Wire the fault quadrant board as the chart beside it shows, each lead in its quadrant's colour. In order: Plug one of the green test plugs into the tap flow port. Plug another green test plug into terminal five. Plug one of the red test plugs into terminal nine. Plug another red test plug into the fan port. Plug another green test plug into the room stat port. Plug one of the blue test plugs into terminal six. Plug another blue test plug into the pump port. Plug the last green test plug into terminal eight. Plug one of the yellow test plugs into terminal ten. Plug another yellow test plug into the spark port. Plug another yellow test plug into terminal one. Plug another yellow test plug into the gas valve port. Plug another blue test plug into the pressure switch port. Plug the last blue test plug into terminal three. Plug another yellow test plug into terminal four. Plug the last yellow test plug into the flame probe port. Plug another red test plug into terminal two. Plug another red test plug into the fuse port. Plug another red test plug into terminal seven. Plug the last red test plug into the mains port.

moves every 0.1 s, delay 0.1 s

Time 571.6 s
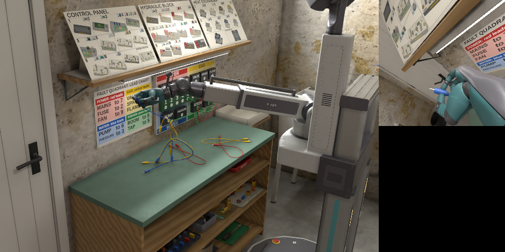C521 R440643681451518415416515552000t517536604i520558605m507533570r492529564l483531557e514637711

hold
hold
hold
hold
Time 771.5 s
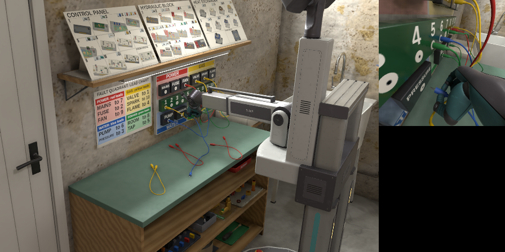C521 R499722847456587523560509580000t519535605i519557603m507533570r492529565l483531557e523675793

R499502501t499503497i501496498m500500501
Rt499502498m500500503r500500501l501500503
Ri501496498m500500505r500500502l501500504
Rm500501505r500500503l501500505
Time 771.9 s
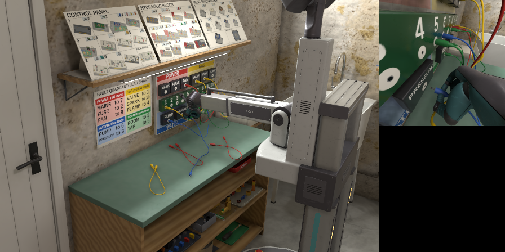C521 R498724848456587523560509580000t518535605i519558604m507533571r492529565l483531558e522676794

Rm500501504
R500500499
hold
hold
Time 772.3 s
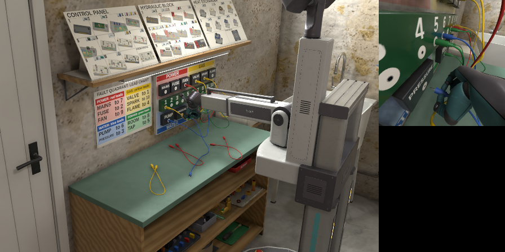C521 R498724848456587523560509580000t518535605i519558604m507533576r492529569l483530561e522676794

Rm500500501r499500500l500501502
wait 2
R496499502
R492499505
R492499505
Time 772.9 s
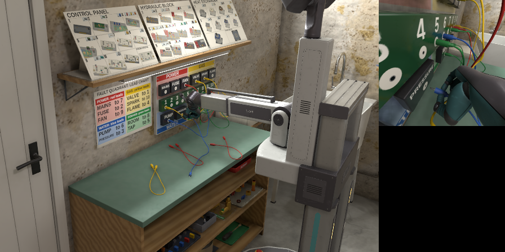C521 R497723848456587523560509580000t518535605i519558604m507533577r491529570l482531562e522676794

R494500504
R496500503
R497500503
R498500502
